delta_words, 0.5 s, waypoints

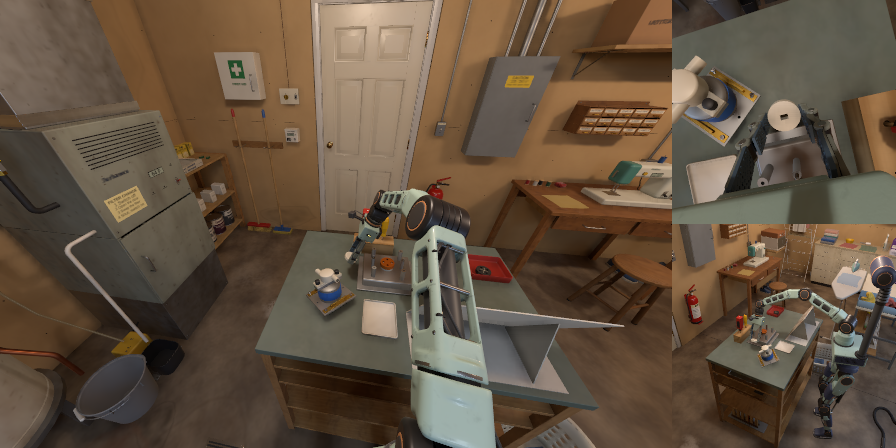R 70 636 706, -37 93 5, 14 0 99, 53. Base. Camera 740, 0 56 83, 100 0 0

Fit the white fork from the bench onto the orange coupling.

R right 93 up 57 near 14 tipnear 2 tipright 15 close 10 B500500500
